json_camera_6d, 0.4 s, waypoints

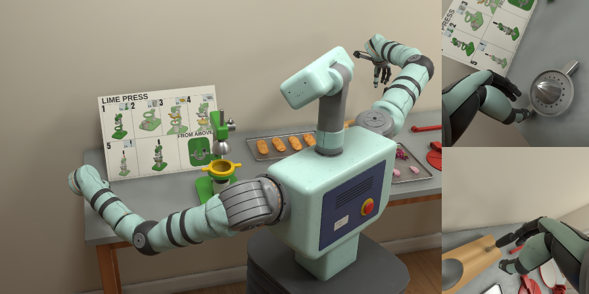R 611 -247 1985, -2 85 53, 71 -37 60, 40, tips 13 13 104, 18 66 105, 3 65 105. L -380 181 1658, -13 79 60, -21 57 -79, 26, tips 13 -20 105, 18 -59 105, 3 -59 105. Base. Camera 1103, 0 -84 -54
{"right": {"position": [0.611, -0.247, 1.985], "rotation": [-0.707, -0.389, 0.591, 0.707, -0.367, 0.604], "gripper": 0.040, "thumb": [0.013, 0.013, 0.104], "index": [0.018, 0.066, 0.105], "middle": [0.003, 0.065, 0.105]}, "left": {"position": [-0.380, 0.181, 1.658], "rotation": [0.969, 0.231, -0.090, -0.211, 0.574, -0.791], "gripper": 0.026, "thumb": [0.013, -0.020, 0.105], "index": [0.018, -0.059, 0.105], "middle": [0.003, -0.059, 0.105]}, "base": [0.000, 0.000, 0.000]}

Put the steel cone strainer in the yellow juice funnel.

{"right": {"position": [0.662, -0.257, 2.026], "rotation": [-0.681, -0.403, 0.611, 0.732, -0.367, 0.574], "gripper": 0.040, "thumb": [0.013, 0.013, 0.104], "index": [0.018, 0.066, 0.105], "middle": [0.003, 0.066, 0.105]}, "left": {"position": [-0.380, 0.181, 1.659], "rotation": [0.969, 0.231, -0.090, -0.211, 0.574, -0.792], "gripper": 0.027, "thumb": [0.013, -0.020, 0.104], "index": [0.018, -0.059, 0.106], "middle": [0.003, -0.059, 0.105]}, "base": [0.000, 0.000, 0.000]}
